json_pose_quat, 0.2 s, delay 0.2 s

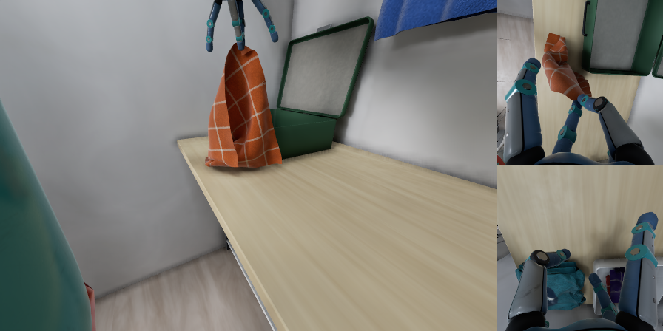R 432 -241 1002, 0 0 -100, 42 -91 0, 43, tips 0 -28 124, 93 0 111, 0 29 123, -96 0 108. L 470 417 1121, 26 7 -96, 79 55 26, 0, tips 0 4 124, 76 0 121, 0 -3 127, -75 0 122. Base. Head 45 24. Camera 142 65 1030, 65 65 -41, 71 -71 0
{"right": {"position": [0.432, -0.241, 1.002], "rotation": [0.000, -0.977, -0.215, 0.000], "gripper": 0.043, "thumb": [0.000, -0.028, 0.124], "index": [0.093, 0.000, 0.111], "middle": [0.000, 0.029, 0.123], "ring": [-0.096, 0.000, 0.108]}, "left": {"position": [0.470, 0.417, 1.121], "rotation": [0.101, 0.464, 0.875, 0.094], "gripper": 0.000, "thumb": [0.000, 0.004, 0.124], "index": [0.076, 0.000, 0.121], "middle": [0.000, -0.003, 0.127], "ring": [-0.075, 0.000, 0.122]}, "base": [0.000, 0.000, 0.000], "head": [0.785, 0.419]}

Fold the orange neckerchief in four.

{"right": {"position": [0.433, -0.241, 1.002], "index": [0.096, 0.000, 0.108], "middle": [0.000, 0.028, 0.123], "ring": [-0.097, 0.000, 0.108]}, "left": {"position": [0.474, 0.359, 1.167], "rotation": [0.144, 0.509, 0.840, 0.122], "thumb": [0.000, -0.025, 0.099], "index": [0.075, 0.000, 0.122], "middle": [0.000, 0.043, 0.083]}}
